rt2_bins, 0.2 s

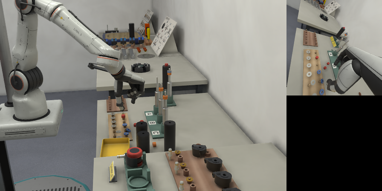R 517 -98 141, 2 2 -100, 66 75 3, 41, tips 22 22 174, 22 107 171, 9 62 106, -14 57 93, -31 55 84. Base. Camera 425 -1483 701, 11 93 -35, 99 -13 -3

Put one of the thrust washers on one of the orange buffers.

0 101 137 106 129 127 128 198 128 131 121 129 123 123 128 128 128 128 128 128 128 128 128 128 128 128
